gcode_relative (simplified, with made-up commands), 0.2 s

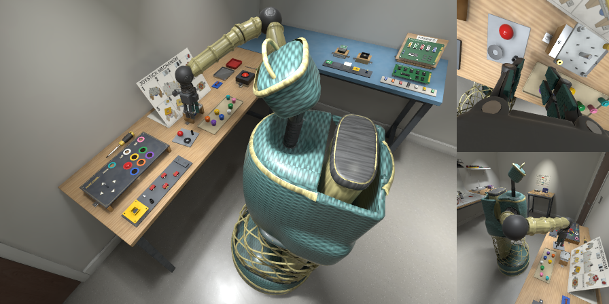R 603 -274 129, 0 1 -100, -2 -100 -1, 43. Base. Camera 28 513 980, 27 -55 -79, -93 -37 -5

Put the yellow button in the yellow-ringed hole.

G91 G1 X-21.6 Y-46.5 Z-7.5 A0.1 B-0.2 C-2.1 S43.4
